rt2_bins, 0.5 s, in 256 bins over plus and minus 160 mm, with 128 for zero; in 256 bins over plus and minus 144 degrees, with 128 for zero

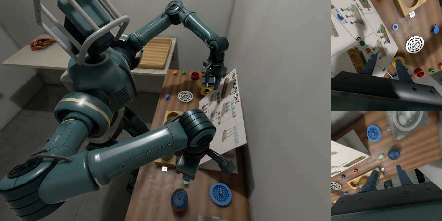R 431 -319 1132, 0 1 -100, -24 -97 -1, 52. L 501 162 1052, 0 1 -100, -69 72 1, 52. Base. Camera 419 -521 1624, -15 64 -76, 98 18 -5

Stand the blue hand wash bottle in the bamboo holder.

0 114 106 78 124 114 157 134 128 128 128 128 128 128 134 128 128 128
